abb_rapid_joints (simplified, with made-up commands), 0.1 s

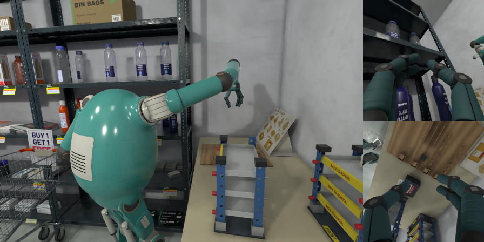R joints 107 60 -73 54 97 -105 46, 580 -335 365, 2 -2 -100, 89 -45 3, 48, tips 0 -33 145, 12 32 146, -12 32 146. L joints -19 29 -9 128 17 54 71, 286 249 320, 50 -25 83, -5 -96 -26, 13, tips 0 15 145, 12 -15 146, -12 -15 146. Torso joints 477. Base. Camera -585 -827 539, 77 60 -21, 60 -80 -3
T_ROB_R: MoveAbsJ [106.7,59.6,-73.2,54.2,97.1,-105.4,46.0], v10, fine, tool0;
T_ROB_R: g_MoveTo 47.8;
T_ROB_R: Set_thumb [0.0,-33.0,145.1];
T_ROB_R: Set_index [11.5,31.9,146.0];
T_ROB_R: Set_middle [-11.5,32.0,146.2];
T_ROB_L: MoveAbsJ [-19.2,29.5,-9.1,128.2,17.2,53.6,71.4], v10, fine, tool0;
T_ROB_L: g_MoveTo 12.8;
T_ROB_L: Set_thumb [0.0,15.3,145.2];
T_ROB_L: Set_index [11.5,-14.6,146.3];
T_ROB_L: Set_middle [-11.5,-14.7,146.4];
Set_torso [477.2];
Set_base [0.0,0.0,0.0];

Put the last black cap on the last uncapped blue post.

T_ROB_R: MoveAbsJ [101.2,60.0,-72.8,58.0,95.8,-99.8,54.2], v300, fine, tool0;
T_ROB_R: g_MoveTo 47.4;
T_ROB_R: Set_index [11.5,32.6,146.0];
T_ROB_R: Set_middle [-11.5,32.1,146.1];
T_ROB_L: MoveAbsJ [-19.2,29.5,-9.1,128.2,17.2,53.7,71.5], v10, fine, tool0;
T_ROB_L: Set_thumb [0.0,14.5,145.2];
T_ROB_L: Set_index [11.5,-14.7,146.2];
Set_base [0.0,-0.1,0.0];
